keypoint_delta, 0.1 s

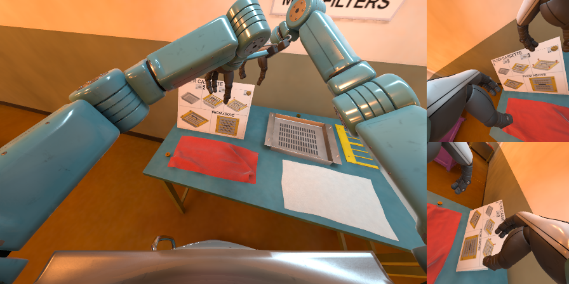R 144 261 540, -1 100 0, -73 -1 68, 58, tips 15 10 124, 21 83 125, 4 83 125. L 20 260 427, 0 100 1, 52 1 -85, 58, tips 15 -10 124, 21 -83 125, 4 -83 125. Base. Head 0 50. Camera 637, 0 77 64, 100 0 0

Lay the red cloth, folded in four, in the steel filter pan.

R501500501503501496496500502t500500500i500500500 L501500500502500497497500505t500500500i500500500m500500500 B479444566 E499500
